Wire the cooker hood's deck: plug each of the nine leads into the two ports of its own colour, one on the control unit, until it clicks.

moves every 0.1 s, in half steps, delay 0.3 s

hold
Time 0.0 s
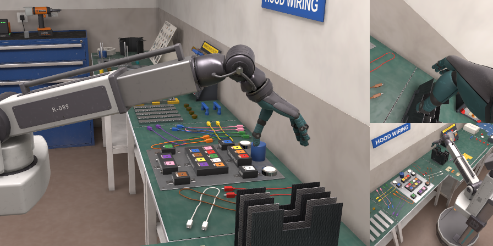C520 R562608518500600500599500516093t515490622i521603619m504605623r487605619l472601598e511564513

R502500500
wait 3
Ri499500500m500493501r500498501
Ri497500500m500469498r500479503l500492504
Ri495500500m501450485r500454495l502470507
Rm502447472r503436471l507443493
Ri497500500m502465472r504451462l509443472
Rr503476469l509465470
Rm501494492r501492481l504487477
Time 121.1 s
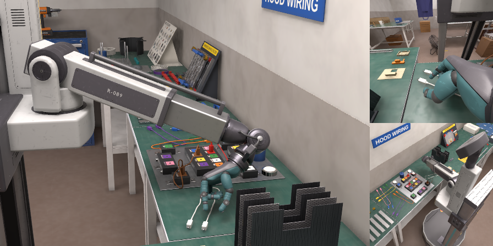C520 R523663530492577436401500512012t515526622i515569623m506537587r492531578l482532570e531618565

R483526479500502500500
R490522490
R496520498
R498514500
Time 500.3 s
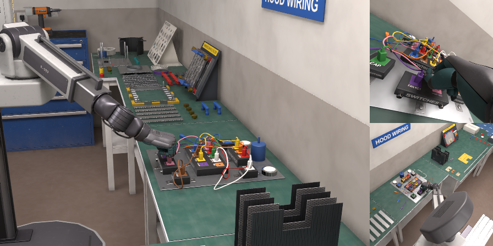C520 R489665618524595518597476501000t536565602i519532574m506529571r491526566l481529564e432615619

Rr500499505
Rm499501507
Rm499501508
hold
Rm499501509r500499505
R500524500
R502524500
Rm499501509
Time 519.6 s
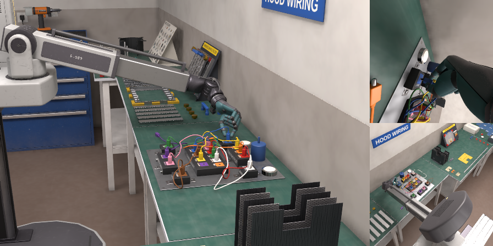C520 R542659665477559423597505475000t516539622i516564622m507532572r492529566l483531558e502618705

R498506504t502511495i502488497m500500498l501500499
R502506500t502513495i502486497
Ri502485496
hold
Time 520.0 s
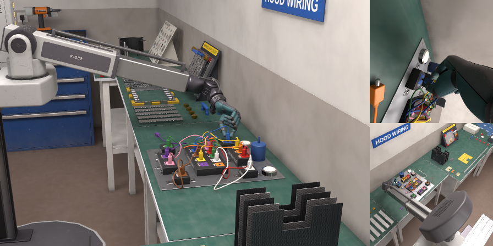C520 R542660666477559422597505475000t516540621i516563622m507532571r492529565l483531557e502618706

R500506498
hold
hold
R500504496510500498500i502487497
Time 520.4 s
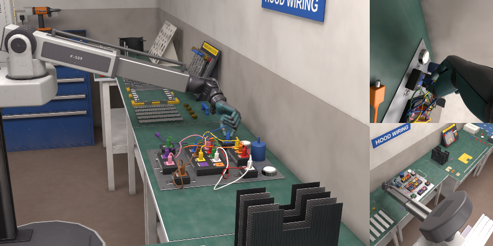C520 R542660666477559422597505475000t516540622i516563622m507532570r492529564l483531557e502619706

R500502494518500495500
R500502492520500495500t503511496i502487497
R502502492520500495500
R500502494522500495500i502488497
R500502496522500493500
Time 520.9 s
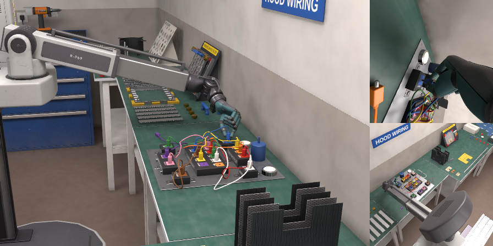C520 R542660665479565427597504476000t515540622i516563622m507532570r492529564l483531557e501615702

R500504496522500493500
R500504496522500495500i502489497
R498500498522500495500
R498500498522500493500
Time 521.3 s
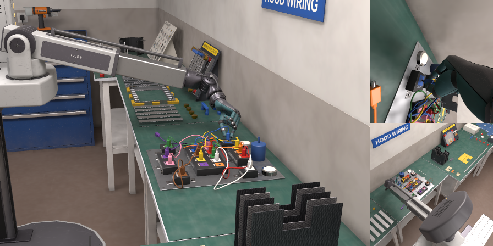C520 R542659665482575436597504476000t516539622i516562622m507532570r492529564l483531557e499612698

R498500498522500493500
R498500498522500495500
R500500496522500495500t501509497i501491498
R502500494522500493500t501507497i501493498
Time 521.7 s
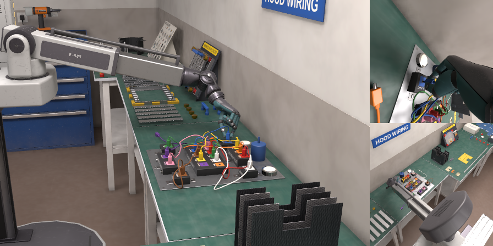C520 R542660665485584449597503477000t517539622i516562622m507532570r492529564l483531557e497608693

R502500494522500493500t500504499i500497500m500500501l501500501
R502500496522500493500m500500502r499500500l501500503
R500500496522500493500m500501503r500500501
R500502494520500495500m500501503r500500501l501500504
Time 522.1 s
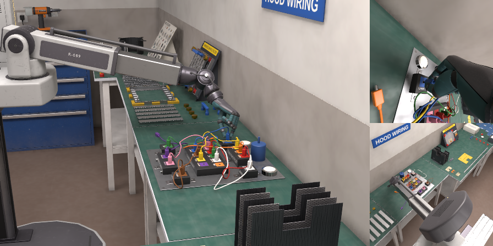C520 R542660665489593465597502477000t517539622i516563622m507532570r492529564l483531557e494605684

R502502494520500495500
R500502494522500493500
R500502496526500491500t500510497i501493499m500500501
R500502496528500493500t500511496i501492498m500500499r499500498l501500500
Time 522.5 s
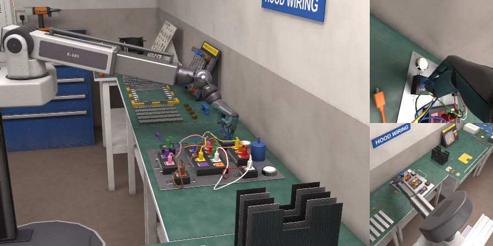C520 R542660665493597478597502477000t516539622i516563622m507533573r492529566l483531559e493604679

R500502498512500498500t500512496i501490498m500499498r499500497l501500499
R502502502494500502500t502513495i502489498m500499497
R502502502490500502500t501512496i501490498r500500497l500501499
Rt502514495i502489498m500500498
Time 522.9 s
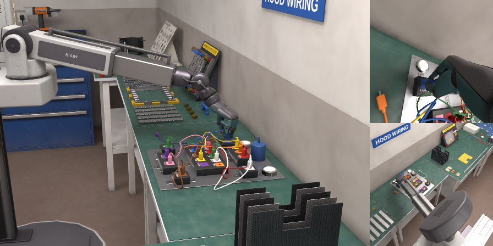C520 R542660664498600497597501477000t515539622i516563622m507533573r492529567l483530559e490604671

Rt502515494i502487497
Rt502516494r500500498l501500500
Ri502487497
Rt502517493
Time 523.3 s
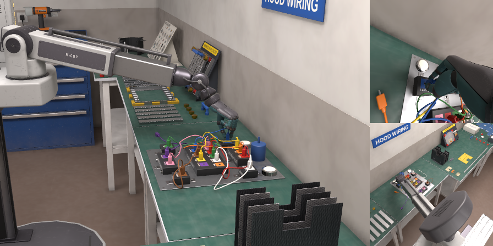C520 R542660664497600492597501478000t515539622i516562622m507533571r492529564l482531557e490604673

Rt502520492i502484496
R502502502t503526488i503477493
Rt504527487i504477492
R502504500i504476492
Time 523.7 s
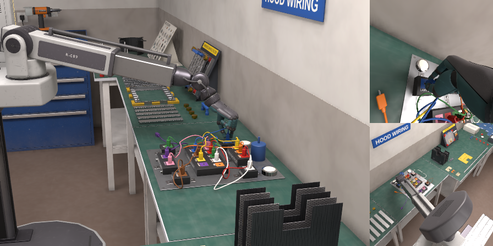C520 R542660664497600492597501478000t515539623i516562622m507533571r492529564l483531557e490604673

R502506500
R502508502
R502510502t507528487i499477491
R500510500
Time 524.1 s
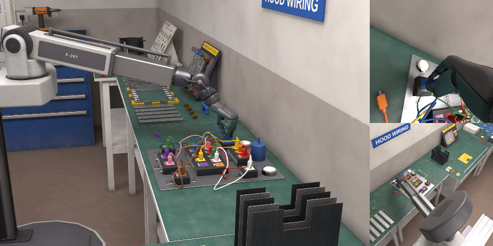C520 R542660665497600492597501478000t513540622i519561622m507533571r492529564l483531557e491604673

R498510498
hold
hold
Rt515527488
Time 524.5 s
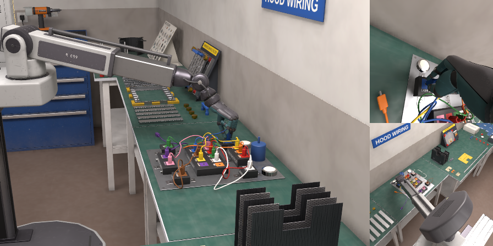C520 R542661665497600492597501478000t508540622i521558622m507533570r492529564l483531557e490605673

hold
hold
Rt513524490i499481493
hold
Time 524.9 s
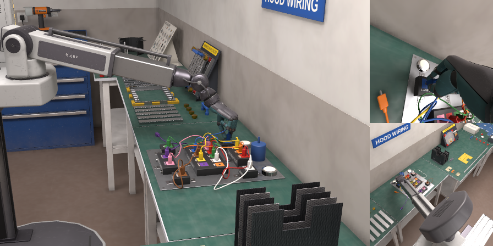C520 R541661665498600492597500478000t508540622i521558622m507533571r492529564l483531557e490605673

Rt513525489i499480492
hold
hold
Rt514524489
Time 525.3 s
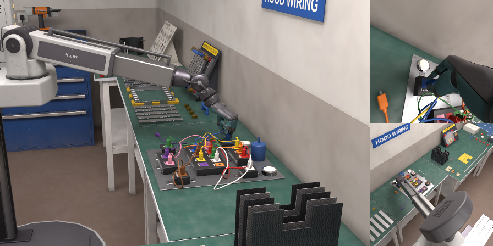C520 R541661665498600492597501478000t509539623i520558622m507533571r492529564l483531557e490605673

Rt515523490
Ri492484493
Rt515522490
Rt517522490i492485493
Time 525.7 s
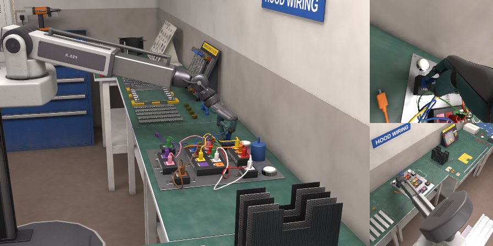C520 R541661664497600492597501477000t511541622i528554621m507533571r492529564l483531557e490605673

R506508498
R510512492
R510514494t516522490i493482493
R508516498
